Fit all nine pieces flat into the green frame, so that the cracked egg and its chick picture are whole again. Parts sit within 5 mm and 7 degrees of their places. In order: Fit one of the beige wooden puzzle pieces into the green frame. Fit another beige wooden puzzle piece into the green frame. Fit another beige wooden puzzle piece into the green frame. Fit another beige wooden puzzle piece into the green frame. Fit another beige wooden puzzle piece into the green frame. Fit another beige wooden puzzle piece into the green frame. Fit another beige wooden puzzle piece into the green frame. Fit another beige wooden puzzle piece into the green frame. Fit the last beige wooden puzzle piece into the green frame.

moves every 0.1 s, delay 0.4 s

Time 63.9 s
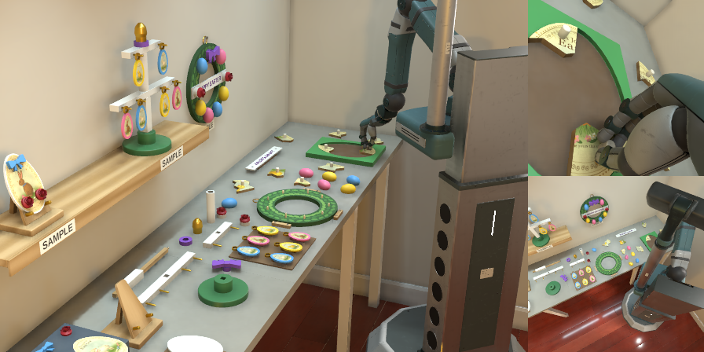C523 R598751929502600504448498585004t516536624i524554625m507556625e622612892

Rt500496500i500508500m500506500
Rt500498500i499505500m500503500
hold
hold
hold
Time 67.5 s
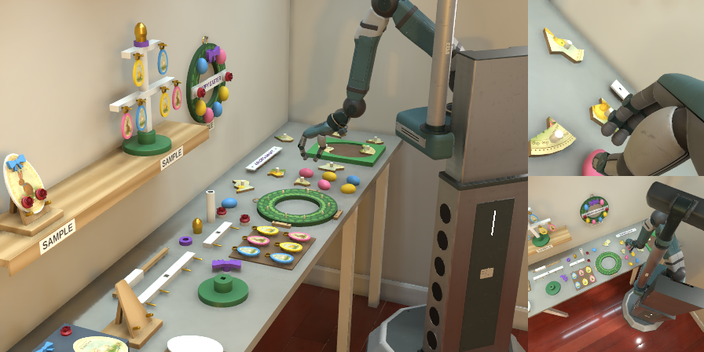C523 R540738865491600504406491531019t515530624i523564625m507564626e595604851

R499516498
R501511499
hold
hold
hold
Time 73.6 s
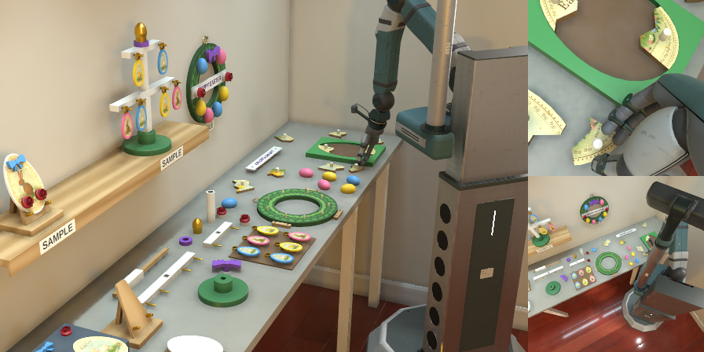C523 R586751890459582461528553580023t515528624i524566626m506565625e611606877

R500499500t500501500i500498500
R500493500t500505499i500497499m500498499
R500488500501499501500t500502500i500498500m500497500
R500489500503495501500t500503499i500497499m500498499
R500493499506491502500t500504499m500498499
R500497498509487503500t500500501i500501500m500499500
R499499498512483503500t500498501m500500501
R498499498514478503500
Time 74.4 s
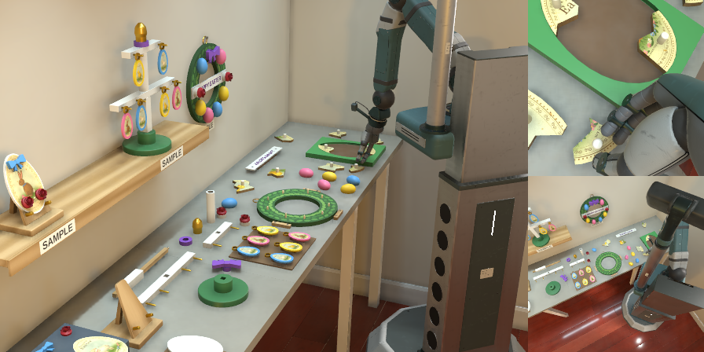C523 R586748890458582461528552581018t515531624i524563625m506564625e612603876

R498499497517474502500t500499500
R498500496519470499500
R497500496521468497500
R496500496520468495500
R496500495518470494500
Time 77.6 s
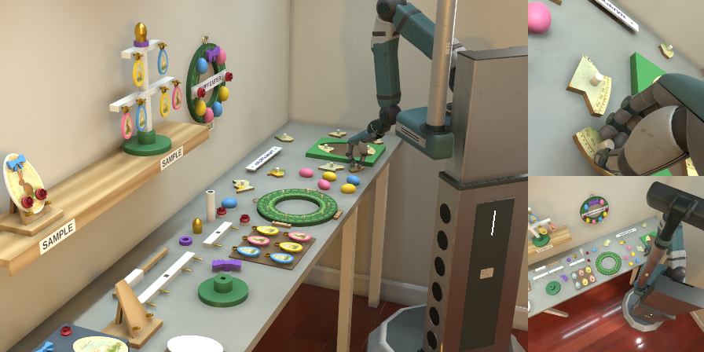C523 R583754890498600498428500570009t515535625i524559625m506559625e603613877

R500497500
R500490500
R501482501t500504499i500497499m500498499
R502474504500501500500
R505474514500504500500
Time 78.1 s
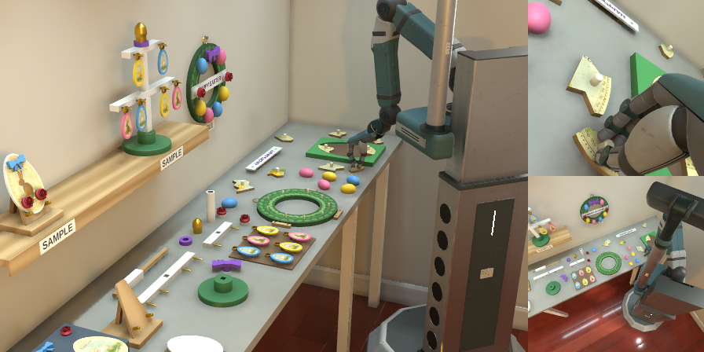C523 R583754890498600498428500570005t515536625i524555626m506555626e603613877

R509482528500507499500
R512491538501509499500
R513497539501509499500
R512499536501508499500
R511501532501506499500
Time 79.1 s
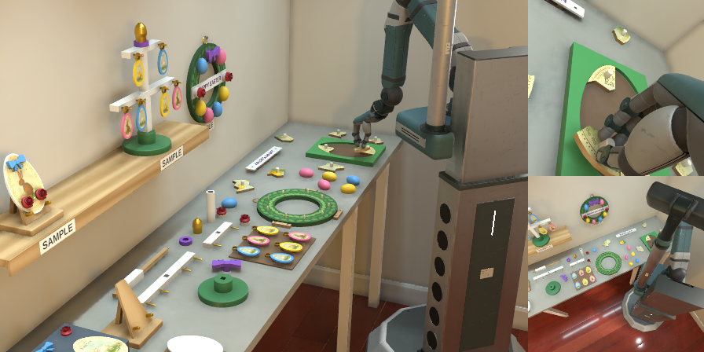C523 R590742909499600499440500580004t515537624i524556625m506557625e618602880

hold
hold
hold
R500502500503499501500
R500504500505498501500
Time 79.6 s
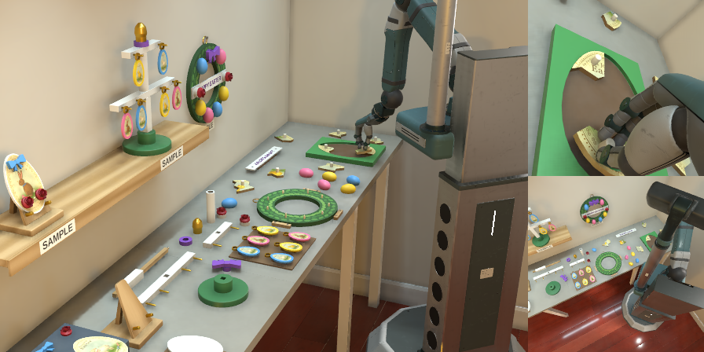C523 R592747916499600499444500583004t515537624i524556625m506557625e618607885

R500506499
R500506500501499500500
R500506500
R500506500
R503504499t501504499i499497499
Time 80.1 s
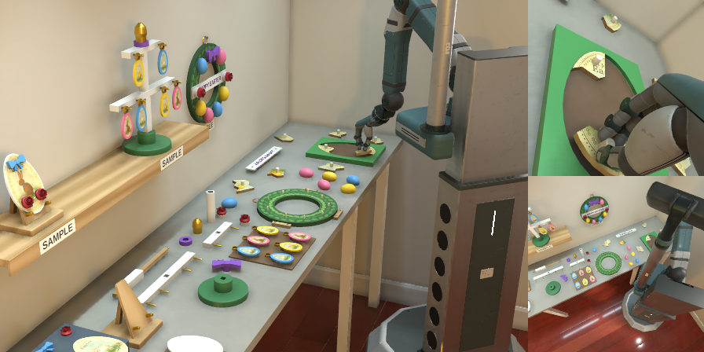C523 R592748916498600503443497582004t515537624i524556625m506557625e618608886

R506502498501500500500
R505502499
R502502500
hold
R500500500
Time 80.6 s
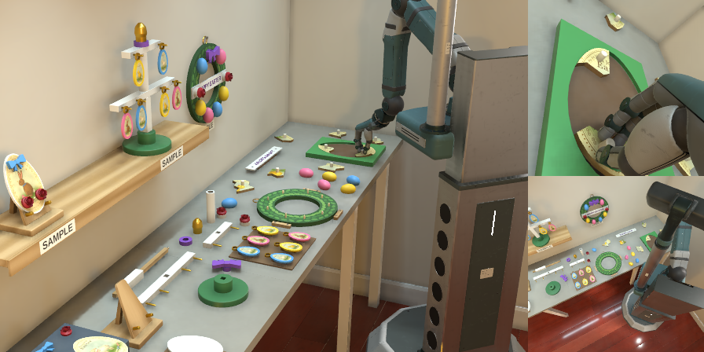C523 R593751916498600504442496582004t515537624i524556625m506557625e617611887

hold
hold
Rt500502500i499498500m500499500
Rt500499500i500499500m500499500
Rt500498500i500502500m500502500
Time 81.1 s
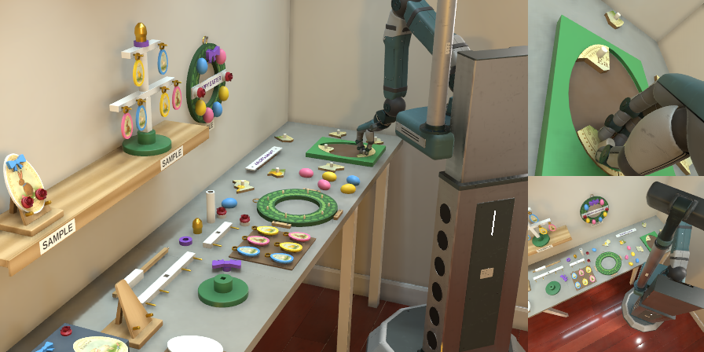C523 R594751915498600505442495582004t516537624i524556625m506556625e617612888

Rt500496500i500505500m500505500
Rt500495500i500507500m500507500
hold
Rm500502500
hold
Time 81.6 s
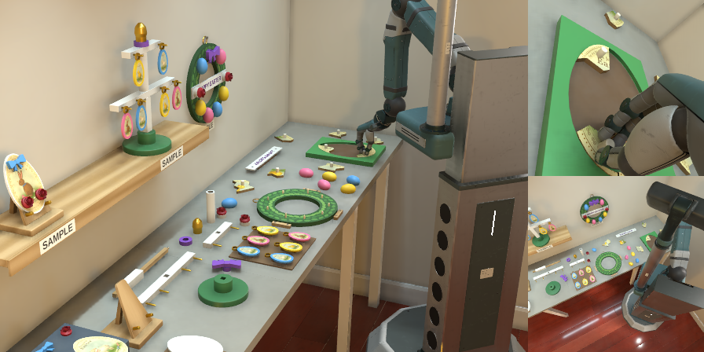C523 R594751915498600505442495582006t515536624i524557626m506557625e617612888

hold
Ri500499500
R500499500
R500496500
R500492500
R501490500
R501487500
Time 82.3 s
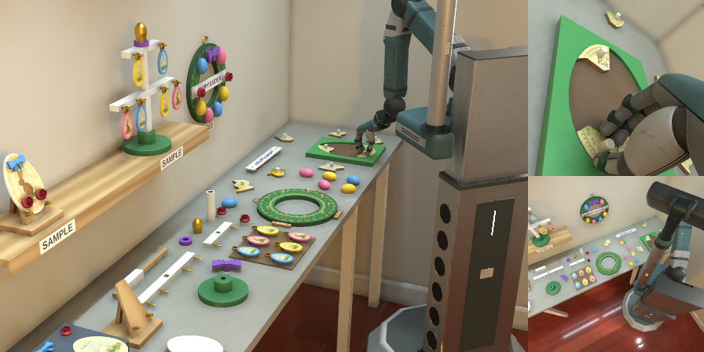C523 R594751915498600505442495582017t515531624i524564626m506563625e617612888

R500484500
R496481503
R490479507501499501500
R483483512504498503500
R479491515508498506500
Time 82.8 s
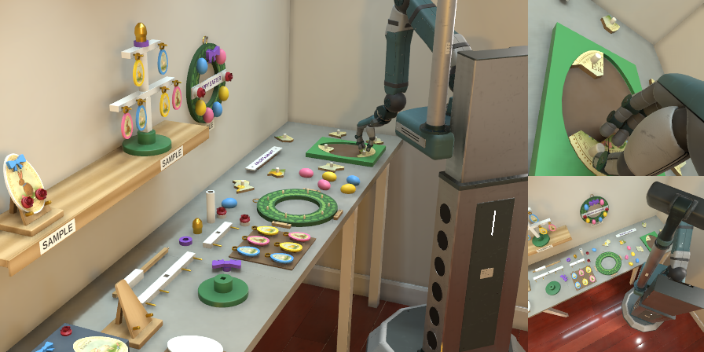C523 R594746915498600505442495582017t515531624i524563626m506563625e618608886

R476498517513498509500
R475501517517498513500
R474502518519498515500
R474503517520498515500
R471503519520498516500
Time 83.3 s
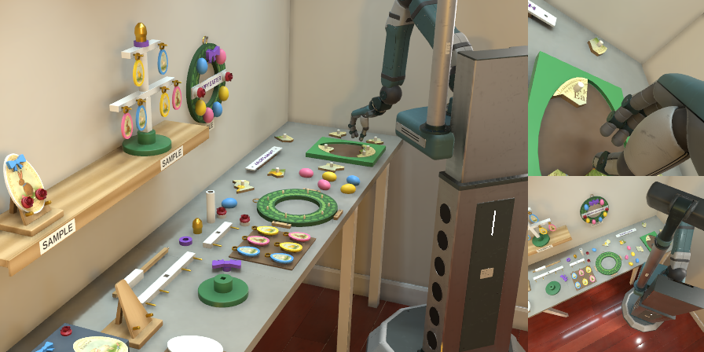C523 R586738921492599513441485579017t515531624i524563626m506563625e620603881

R467503523520498516500
R460503529515497512500
R453502535507497507500
R451499537498498499500
R453498536489498491500
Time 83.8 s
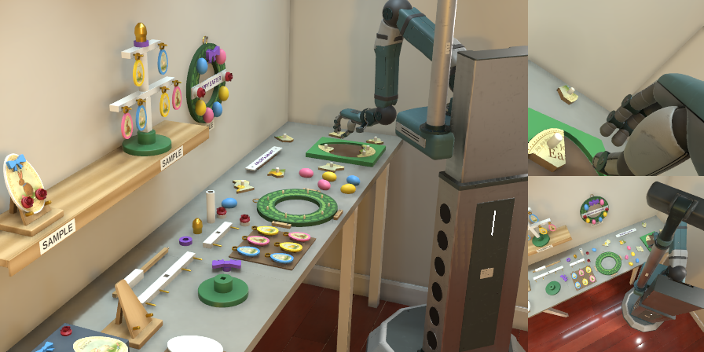C523 R573739931469586541446449567017t515531624i524563626m506563625e610620889

R459496532483498486500
R465495527481499484500
R469495524481499483500
R470496523481499483500
R471497522482499484500
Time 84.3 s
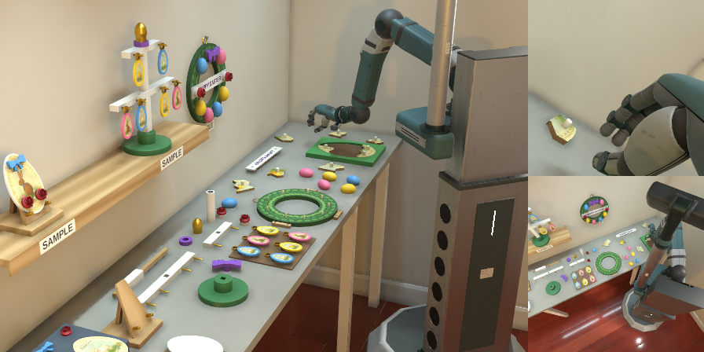C523 R547740951464583542445445563017t515531624i524563626m506563625e605629890

R472498521484499486500
R474501520488500490500
R477507518492500493500
R483512513496499496500
R491517507
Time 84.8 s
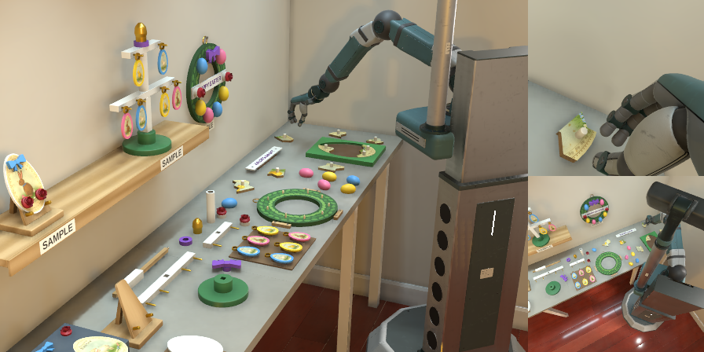C523 R532739962491599510433486573017t515531624i524563626m506563625e603630889

R497517503
R499514501
R500509500
R500504500
hold
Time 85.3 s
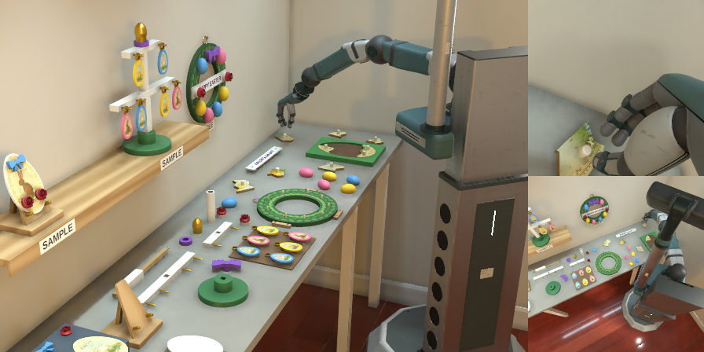C523 R523744968501600500432501573017t515531624i524563626m506563625e599651892

hold
hold
R499504498
R497509497
R497511497
R499511498
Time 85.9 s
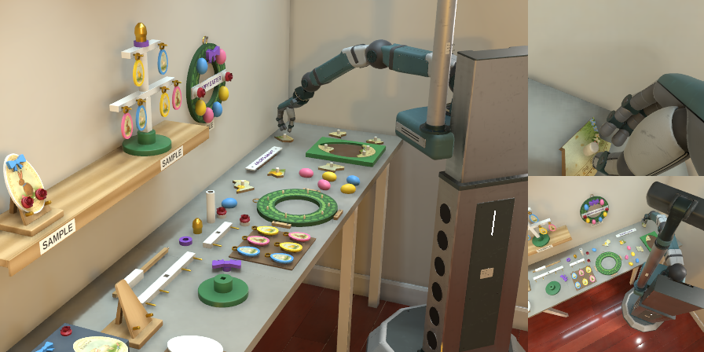C523 R523748969500600500432500573017t515531624i524563626m506563625e599656892

R500508500
R500507500t500505500i500494500m500495500
R500504500
Rt500505500i500493500m500495500
Rt500505500i499493499m500495500
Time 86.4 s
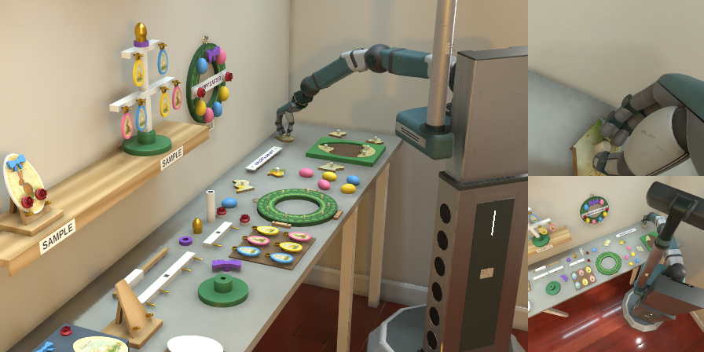C523 R522752968500600500432500573017t515531624i524563626m506563625e598659892

Rt500504500i499493499m500495500
Rt500501499i499498499m500499499
Rt500505498i499498499m500499499
Rt501507498
R500499500t501506498m500498499
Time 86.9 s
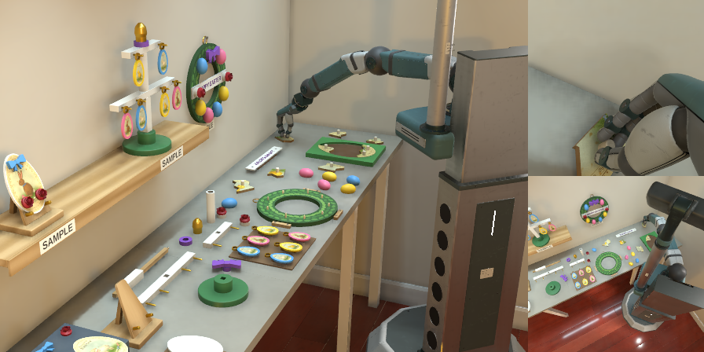C523 R522754968500600500432500573006t515536625i524556626m506557626e598661892

R500493500i500497499
R500486500500500500500
R501477499500501501500
R502473496499502501500
R504477492496506503500
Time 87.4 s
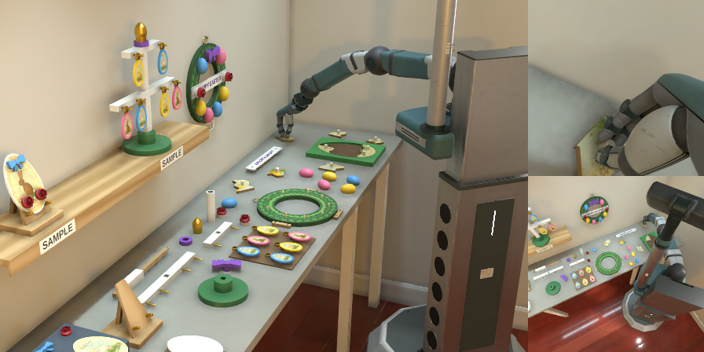C523 R522754968500600500432500573004t515537624i524555626m506557625e598661892

R506486487493511505500
R509493482490516507500
R510495478488519509500
R513495473485524509500
R514494469481527508500
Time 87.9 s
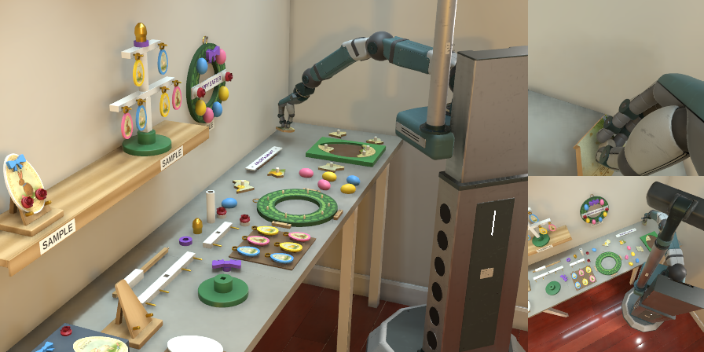C523 R523743965496600497437500577004t515537624i524554626m506557625e599648891

R515495467479529506500
R514496466477530503500
R513497466477530500500
R512497467477530496500
R512498468477530492500
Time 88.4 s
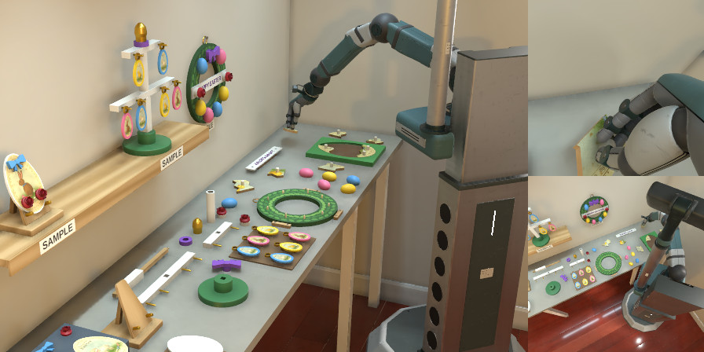C523 R529740951475594476472516595004t515537624i524554626m506557625e601633888

R511498468478530489500
R509497468480529486500
R509496468482529483500
R508497467484528481500
R508499468487527480500
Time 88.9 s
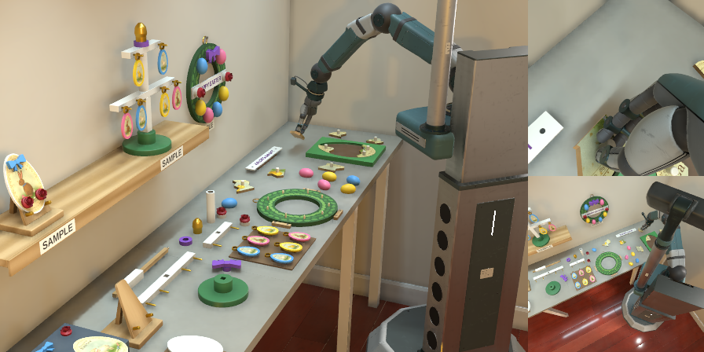C523 R534738934461583460520550584004t515537624i524554626m506557625e601623883

R507500470490524480500
R506501473493520482500
R504504478496516485500
R503506483498512488500m500497498
R503512489499508492500
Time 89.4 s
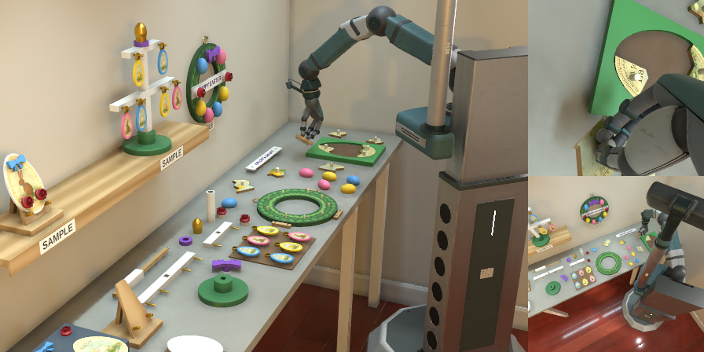C523 R539737917461581456571557542004t515537624i524554626m506557625e596625879

R502516494499504496500
R501516498
R500512500
R500507500500500500500
hold
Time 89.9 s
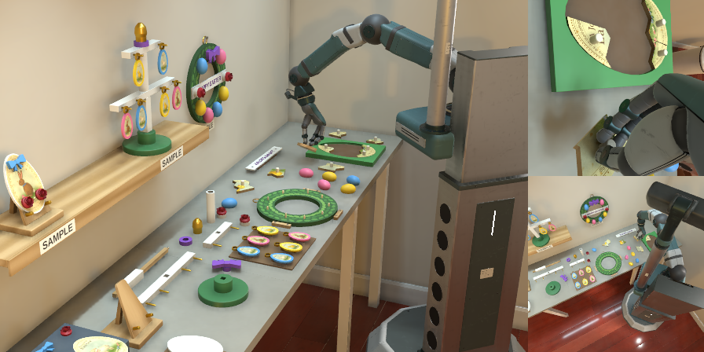C523 R542741906471587460591538516004t515537624i524554626m507557625e591631876

hold
hold
R501503501
R501507501
R501508501
R500507501
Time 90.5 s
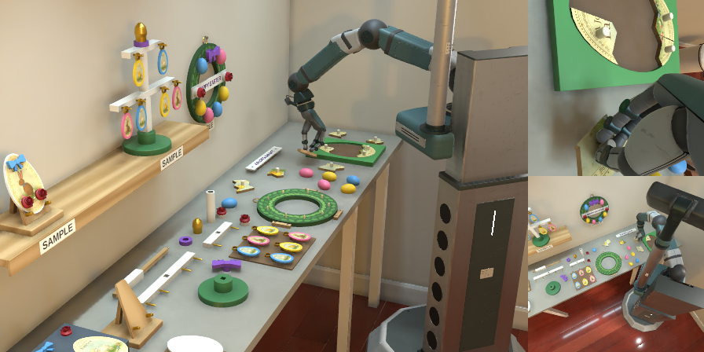C523 R542745906471587460592537515004t515537624i524554625m507557625e590635877

R500505501
R501504500t500503499i499498499m500498499
R501502500t500501500i500499500m500499500
Rt500499500i500501500m500501500
Rt500497500i500504500m500503500
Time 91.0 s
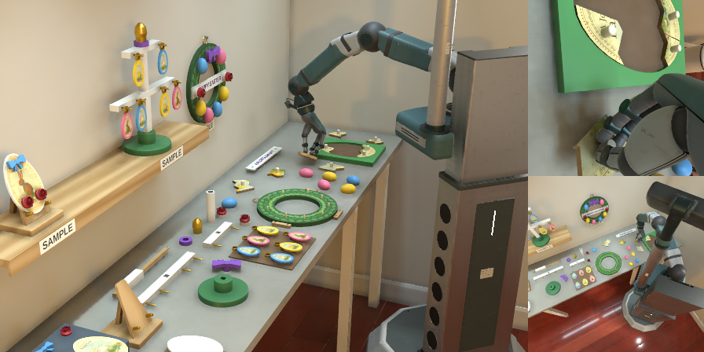C523 R542748906471587460591537515004t515537624i524554625m507557625e590638878

Rt500495500i500506500m500505500
Rt500491500i500513500m500509500
Rt500494500i500509500m500506500
Rt500497500
Ri499501500
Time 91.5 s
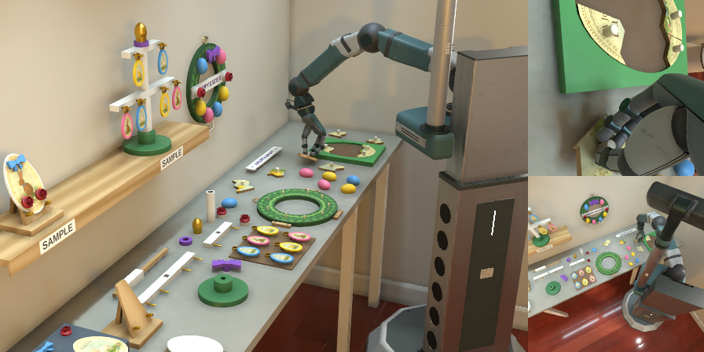C523 R542749906471587460591537515008t515534624i524556625m507559625e590638878

hold
R500499500t500501500i500499500
R500495500500500501500t500505499i500498499m500499499
R500491500500498502500t500502500i500497500m500498500
R501492500500494505500t500503500i500498500m500499500
R501496500501489508500t500503500m500499500
R501499500502484512500t500498500m500501500
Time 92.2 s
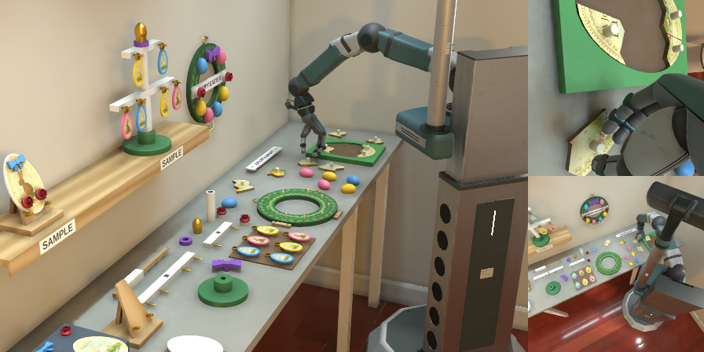C523 R542749906471587460591537515023t515528624i524566625m507566625e590638878

R500500500503480515500t500502500i500498500m500499500
R500500499506476517500t500498501i500499500m500499501
R501500499509472519500
R501499498512469520500i500501500
R501499498515467520500
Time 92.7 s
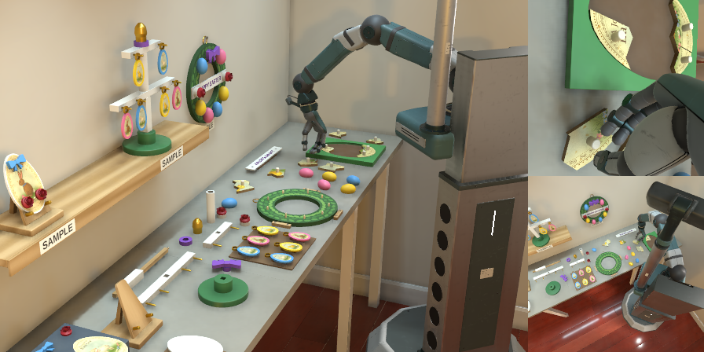C523 R542746906467584456583547529017t515532624i524563625m507564625e592631877

R500499498518466518500
R500500498520466515500
R499499498521466512500
R499499498522466509500
R498499498523465506500
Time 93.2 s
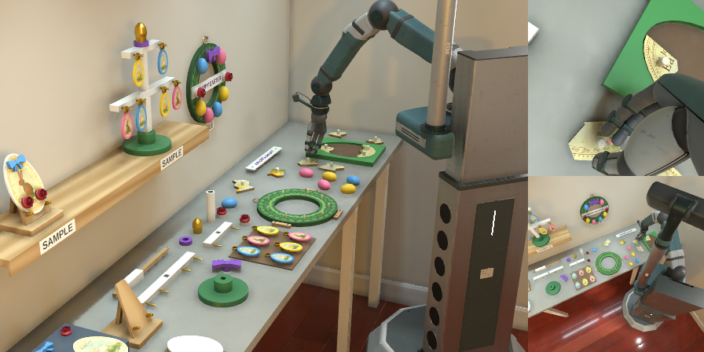C523 R542746905464580452537559571018t515530625i524563625m507563626e597618874

R498500497524465503500
R498500496523466499500
R498499496521468496500
R497499496518472495500
R498500497515476494500
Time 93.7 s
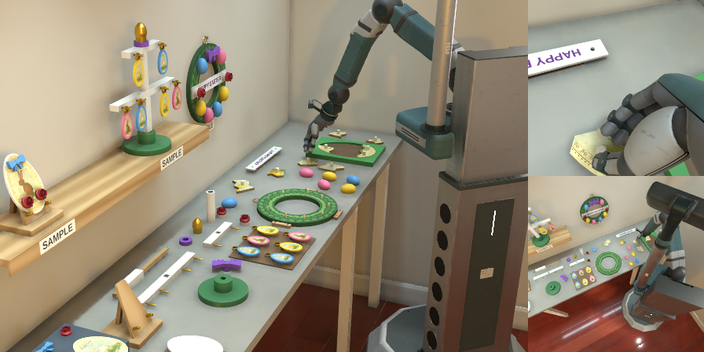C523 R542746905475590465473528592018t515530625i524563625m507563626e599613873

R498500498512481494500
R498501498509485495500
R499503498506490497500
R500506498503495498500
R500505499
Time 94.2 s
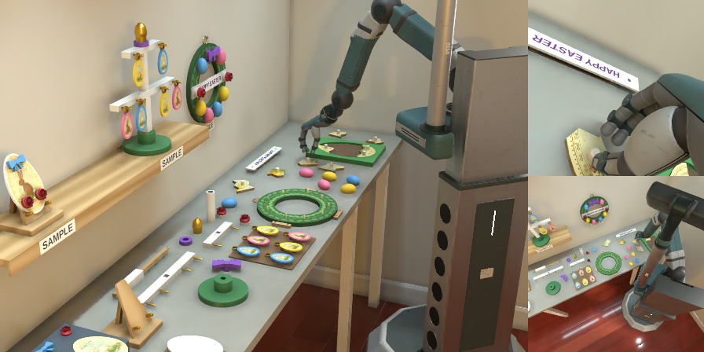C523 R542746904492599489431503572018t515530625i524563625m507563626e598613871

hold
hold
hold
R500504500501498499500
R499509499502497499500
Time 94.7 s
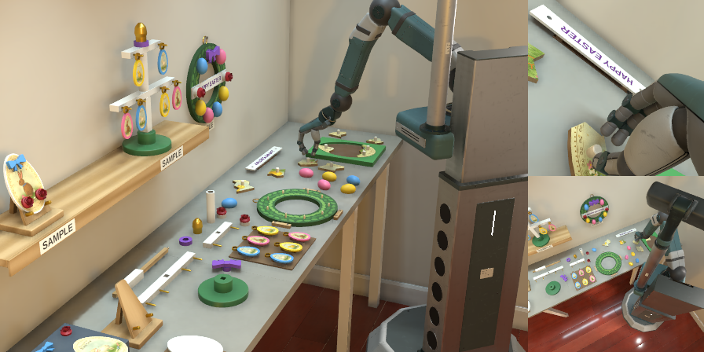C523 R542748904500600500418500557018t515530625i524563625m507563626e597615871

R499511499502497499500
R500510499
R500508500
R500506500
R500504500
hold
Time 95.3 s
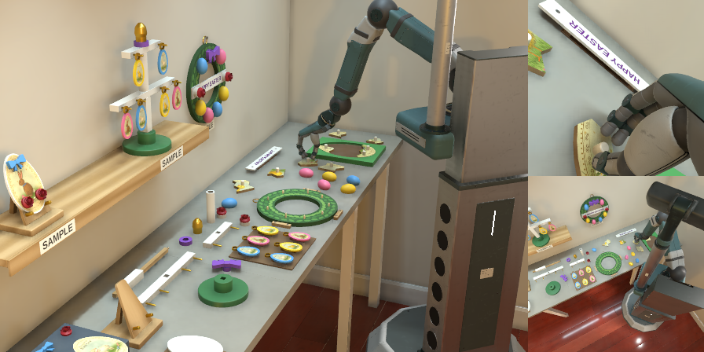C523 R542752904501600502416500554018t515530625i524563625m507563626e595617871

hold
Rt500507500i500495500m500494500
hold
Rt500507500i500495500m500494500
Rt500506500i500495500m500494500
Rt500501499i500495500m500499499
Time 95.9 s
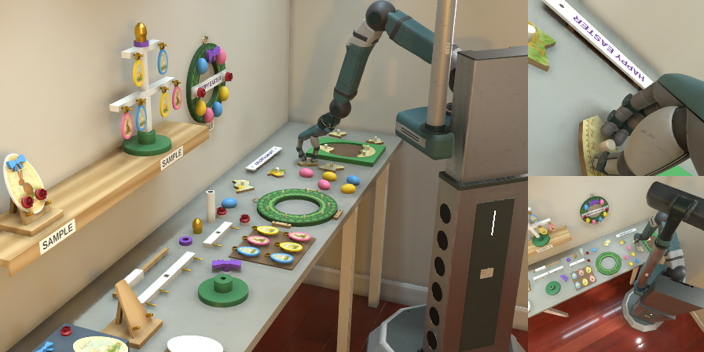C523 R542754904501600502416500554018t515530625i524563625m507563626e594619872

Ri500494500
Rt500508498i499499499m499496498
hold
R500498500
R500492500i499498499
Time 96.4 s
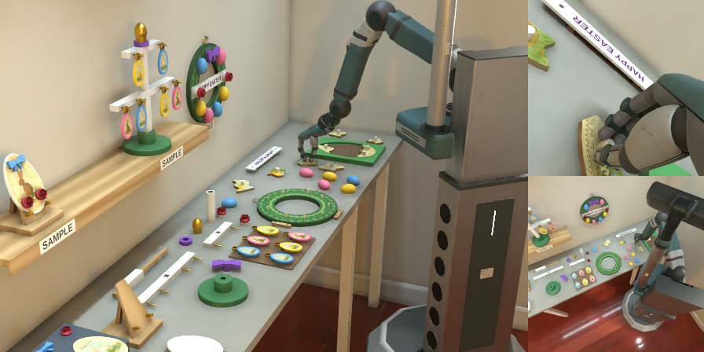C523 R542754904501600502416500554005t515537625i524557626m507557626e594619872

R501485501
R504477502500501500500
R510473504500502500500
R525478508499506501500
R539487514498510501500
